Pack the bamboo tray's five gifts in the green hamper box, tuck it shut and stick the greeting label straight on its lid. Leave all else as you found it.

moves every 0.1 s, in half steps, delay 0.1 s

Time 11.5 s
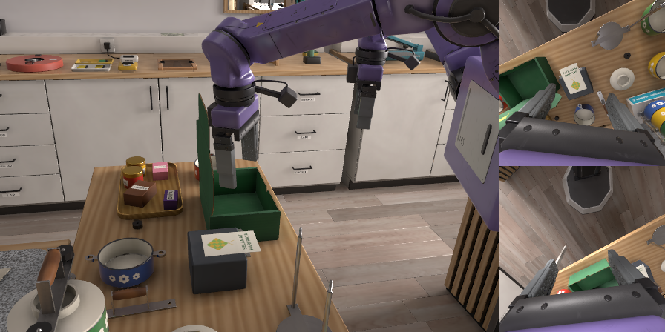C525 R568580488500600500484500401094e614514557 L498585424508600505465508407094e568508388

L538490571543586488500e450560428
L530472559548590494500e454568420
L517454538554588502500e459576413
L501440513558584512500e467580410
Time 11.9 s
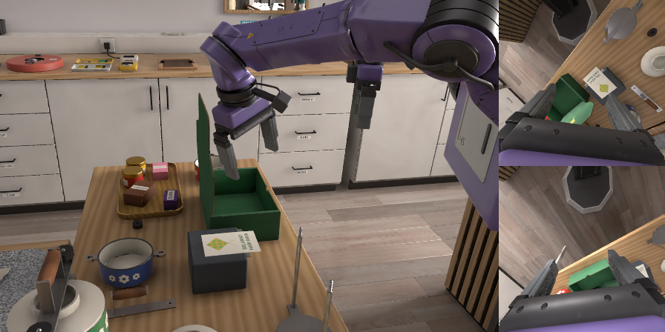C525 R568580488500600500484500401094e614514557 L505584437522595520426530439094e560516378

L485430485559578520500e476582408
L472424456556568528500e484580409
L460424430552558534500e494578408
L453428409548548538500e503574413
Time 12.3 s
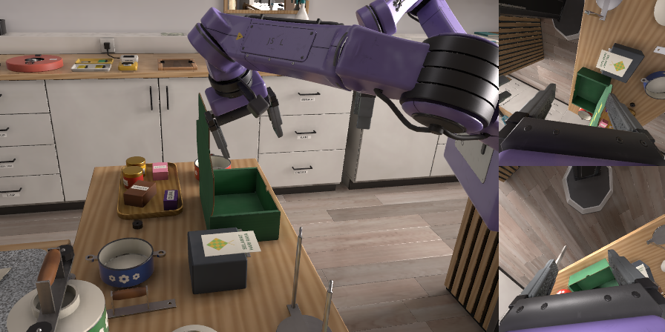C525 R568580488500600500484500401094e614514557 L503574435526589538407533484094e556528364

L451436395539538539500e511566421
L455446389532530538500e513560431
L460456391524522535500e519548439
L468468403520514530500e517538449
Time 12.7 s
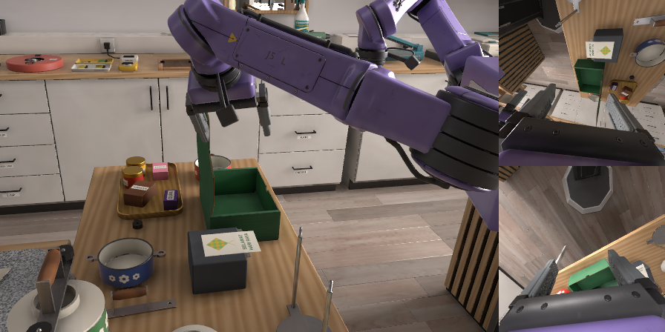C525 R568580488500600500484500401094e614514557 L496564419518583552402514510094e557539352

L476476421512510523500e518530461
L486484445509506516500e510520474
L492492468
hold
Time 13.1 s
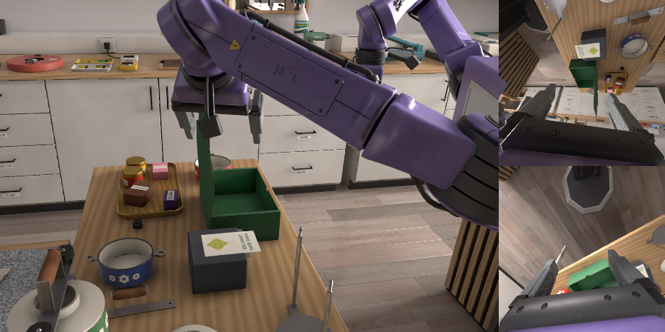C525 R568580488500600500484500401094e614514557 L492561407510581558401501516094e559544345

hold
hold
R483494505500496500500
R461486511500492500500
R432476519500484500500
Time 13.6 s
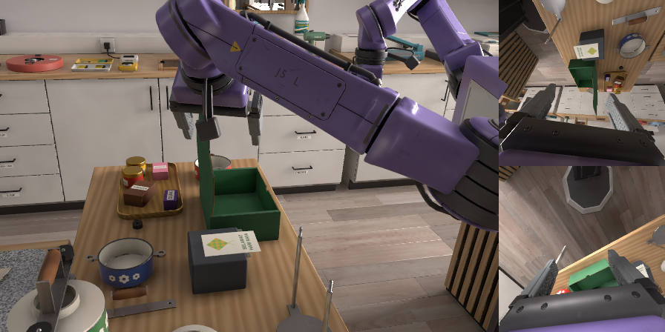C525 R567580488500600500484500401094e614514557 L492560406510581558401500517094e559545344

R407470526500480500500e464510488
R387462532500476500500e455512483
R376460536500472500500e446514478
R370456538501470502500e441512471
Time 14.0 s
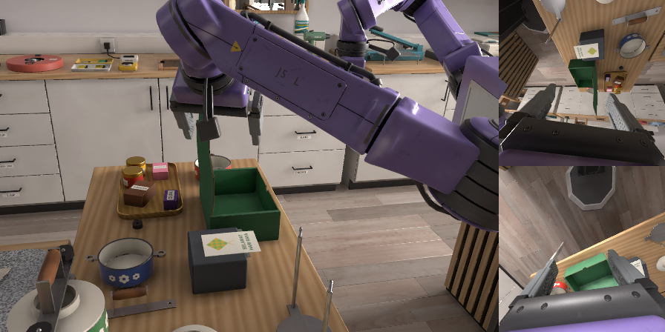C525 R558577491500600500491500400094e609515555 L492560406510581558401500516094e559545344

R369456536501470502500e439512466
R376458536501472502500e440512463
R387462532501476502500e444512462
R408470525501480502500
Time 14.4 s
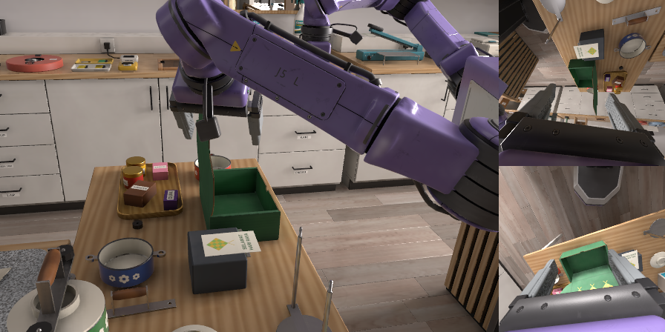C525 R538571496501600500507500400094e600517551 L492560406510581558401500516094e559545344

R432478519501484502500
R459486512
hold
R492496501
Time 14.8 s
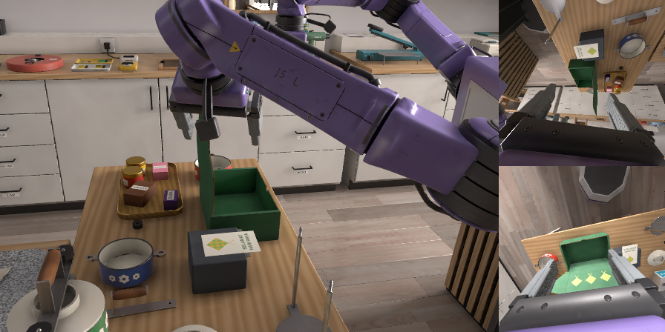C525 R524566500501600500518500402094e594518546 L492561406510581558401500516094e559545344

hold
hold
hold
hold
B500500493
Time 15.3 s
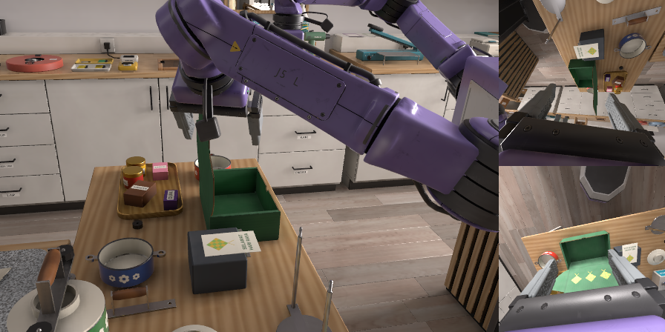C525 R523565501500600500519500402094e593518545 L492561406510581558401500516094e559545344

B500500482
R502500504 L501498502 B500500467
L501498506 B500500454
B500500441
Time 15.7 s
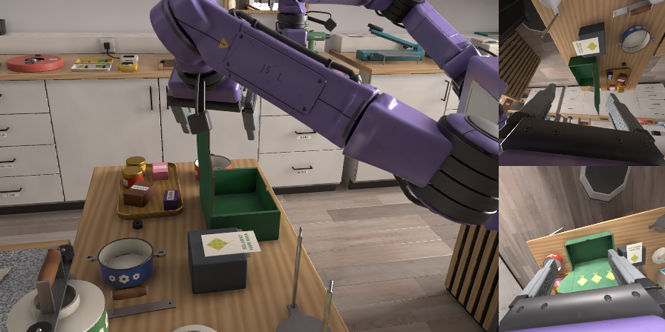C525 R526565507500600501513501401094e598518547 L490561415513581558402500522094e555545348

R502500505 L501498506 B500500432
L500500504 B500500425
B500500421
L501500502 B500500418
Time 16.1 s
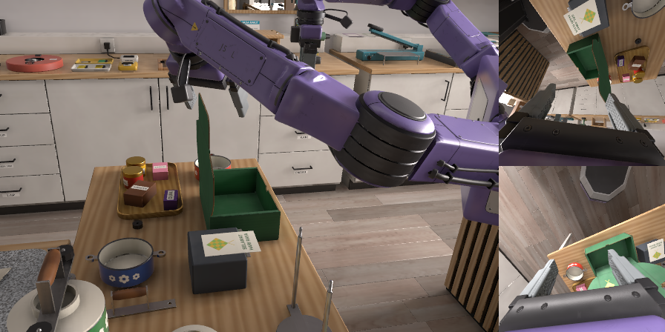C525 R541565529500600500494500400094e617518554 L488560446524581554409500540094e540545366

B500500418
B500500420
B500500425
B500500433
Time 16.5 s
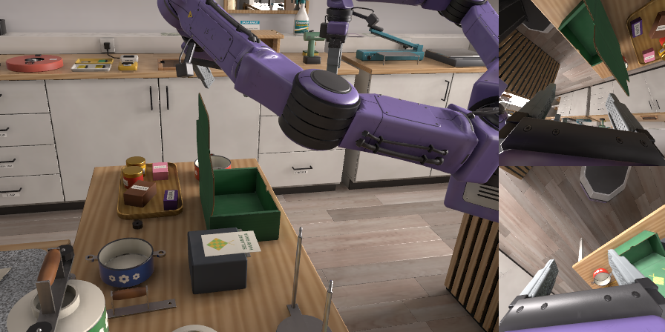C525 R563565551500600500472500404094e643518558 L492560481536581547420500560094e525545391

B500500443
B500500454
L498500496 B500500467
L498500495 B500500481
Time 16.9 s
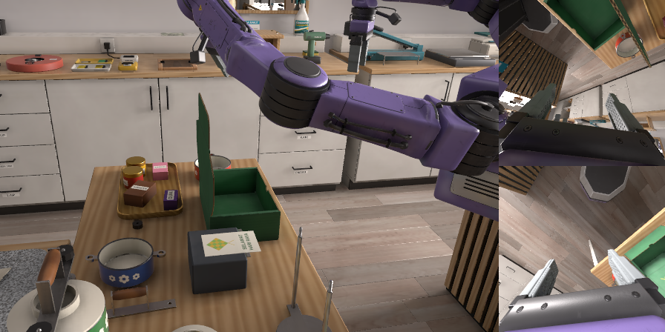C525 R581565562500600500457500410094e663518556 L500560504542581541430500571094e518545412

R497500497 B502500493
L497500493 B508500500
B518500501
L496502502 B529500501
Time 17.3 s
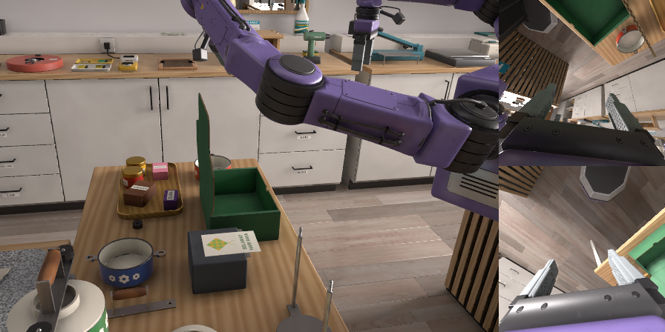C525 R582565564500600500455500411094e666518556 L500560507543581541431500573094e516545417

R494504507 B540500500
B549500500
B557500500
B563500500
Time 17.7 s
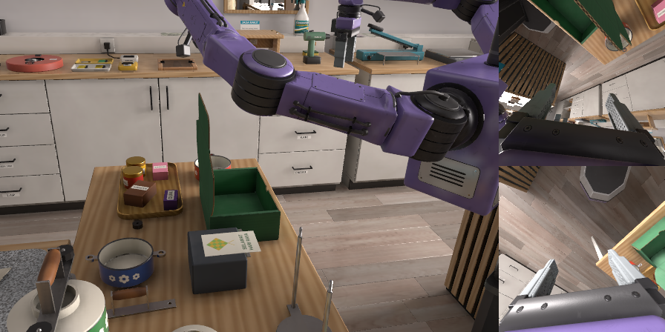C525 R570565576500600500455500411094e655518567 L489560520543581540431500573094e507545427

B568500500
B572500500
B574500500
B575500500
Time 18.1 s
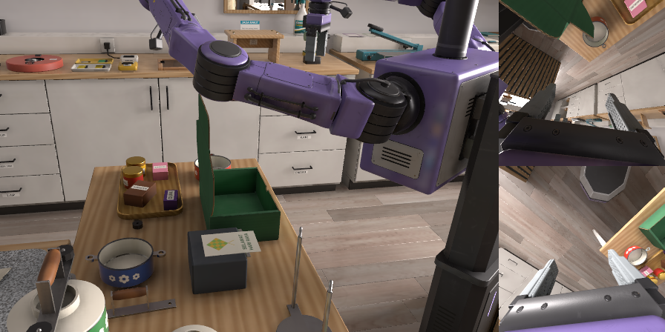C525 R551565596500600500455500411094e637518586 L470560539543581541431500573094e488545446

R500500500 B573500500
B570500500
B565500500
B559500500
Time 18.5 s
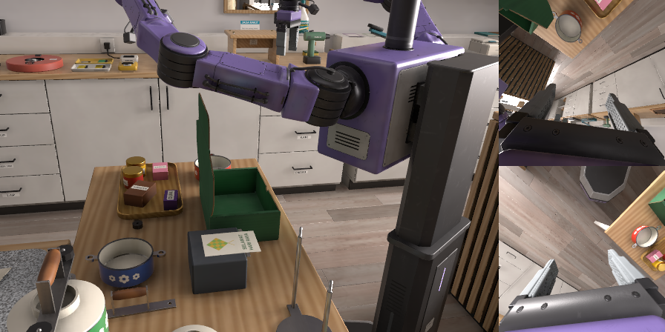C525 R531566617500600500455500411094e617518607 L450561561543581540431500573094e468545468

B552500500
B543500500
B534500500
B523500500
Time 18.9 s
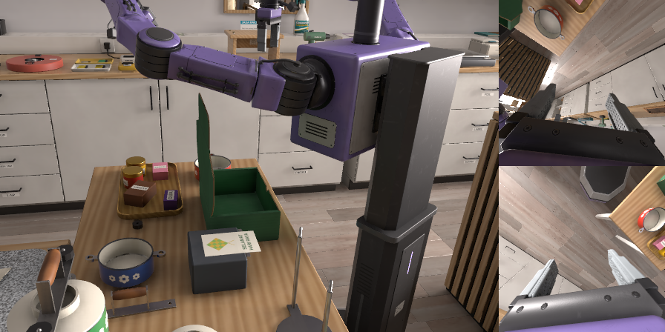C525 R517566632500600500455500411094e602518623 L436561575543581540431501573094e453545483

B512500500
B504500502
B500500509
B499500520
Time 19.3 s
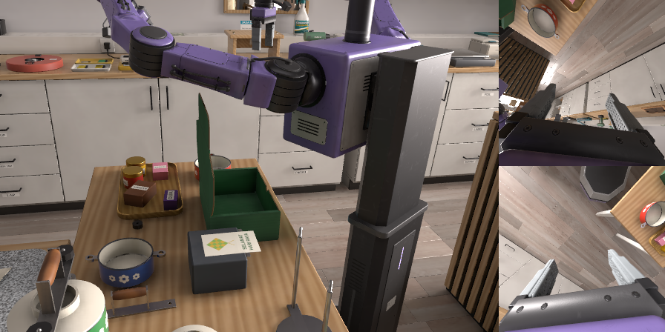C525 R514565635500600500456500410094e598518627 L433561578543581540431500573094e449545488

R497500499 B499500532
L495502498500498500500 B500500543
L496502495 B501500552
R498500496 L498500495 B501500560
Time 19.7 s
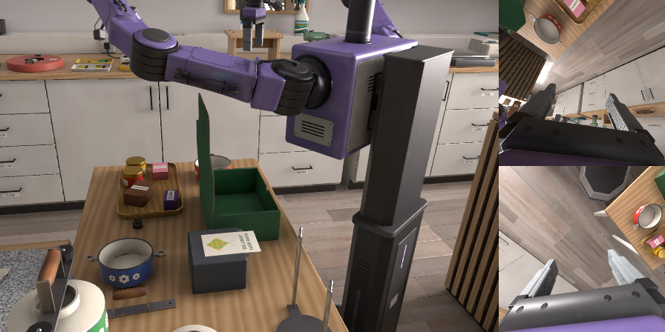C525 R503565628500600500464500407094e589518628 L428560564539581544425500566094e452545478

B500500567
B500500574
R499498498 L501498497 B500500580
B500500584
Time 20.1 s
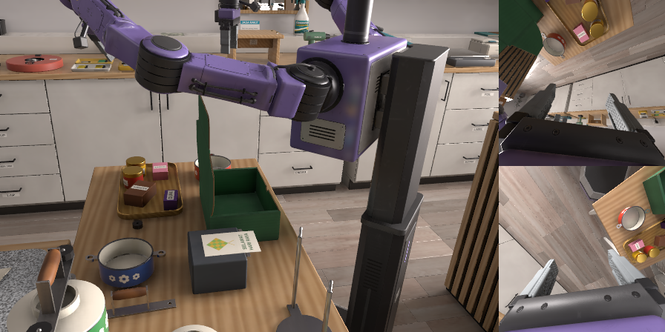C525 R483565612500600500482500402094e568518629 L421560535529581551413500550094e460545455

B499500586
R499500498 L501500497 B500500587
B500500588
B500500587
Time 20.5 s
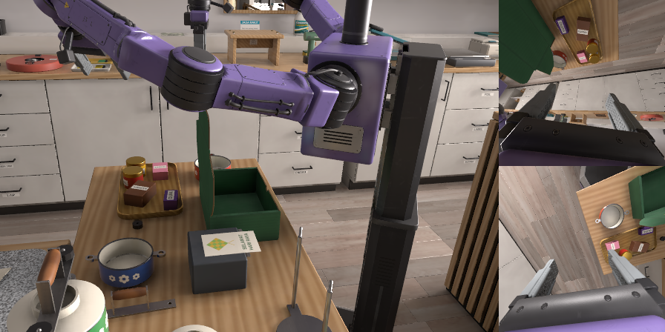C525 R462565587500600500506500400094e541518623 L420560497516581557404500528094e478545430

B500500584
B500500580
B500500575
B500500568
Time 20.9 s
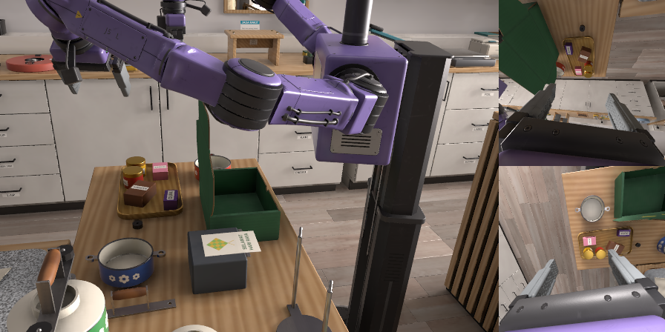C525 R450565562500600500527500404094e517518612 L427561465505581559400500508094e500545409

L502498504 B500500560
R502500504 B500500551
B500500543
B500500532
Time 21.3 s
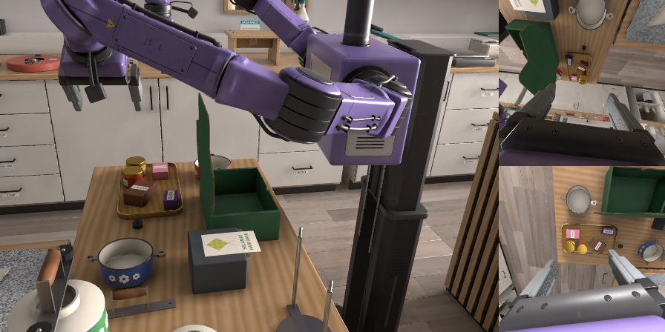C525 R443565537500600500544500410094e501518600 L439560438493581559401500489094e520545397

L497500503 B500500522
R502500504 L497500503 B500500511
R501500506 L498500505
hold
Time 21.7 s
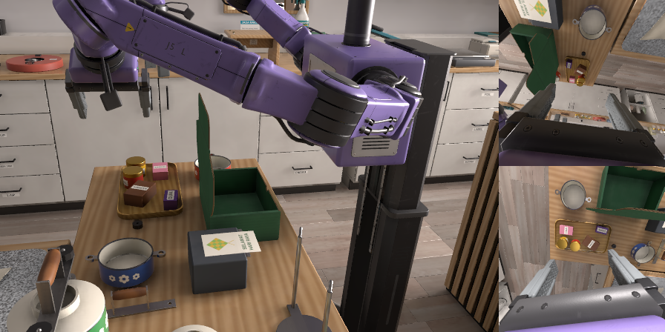C525 R443565530500600500549500413094e495518595 L444560430490581558401500483094e528545393

hold
hold
hold
R498518495500490500479
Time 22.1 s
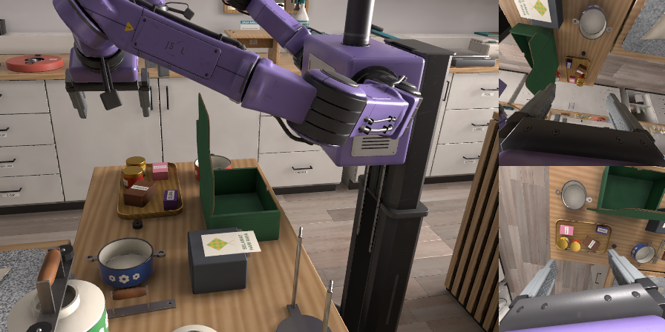C525 R442565531500600500549500413094e495518595 L444560431490581558401500483094e528545394

R492540488500480500500
R487572480500468500500
R481598471500458500500e461552491
R476624465500452500500e451568484
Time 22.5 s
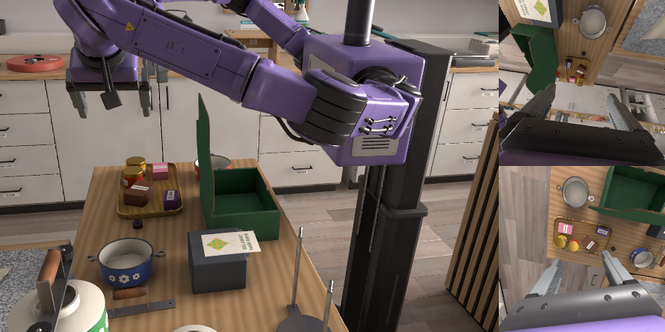C525 R442570529500600500556500417073e494520595 L444560431490581558401500483094e528545394

R471642460500448500500e449580479
R470654457500446500500e449586470
R469658455498444501500e451590465
R469658455498442501500e456592460
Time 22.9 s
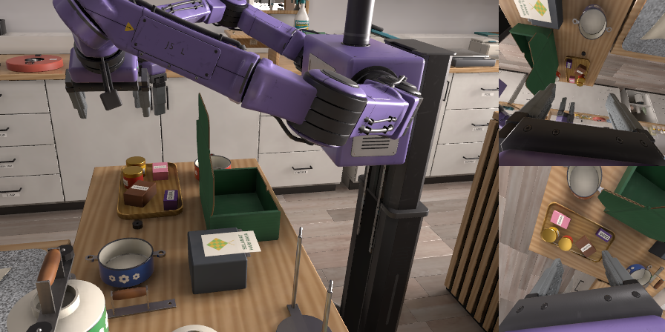C525 R437593523500600501577500437073e486531592 L444560431490581558401500483094e528545394

R472656456498444501500e461596456
R473644459498448501500
R477628464498454501500
R481600471499464503500
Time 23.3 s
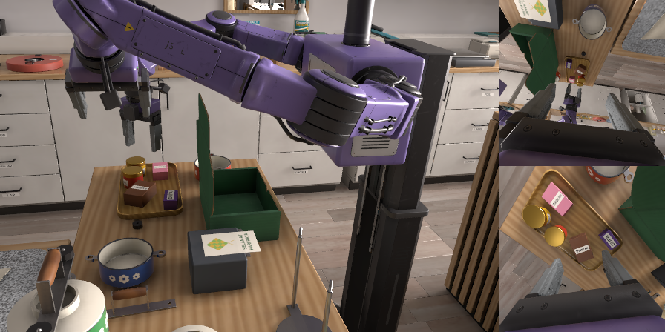C525 R433616516501600500592499461073e480545585 L444560431490581558401500483094e528544393

R487572480499474503500
R491544489
R495524494501492502500
hold
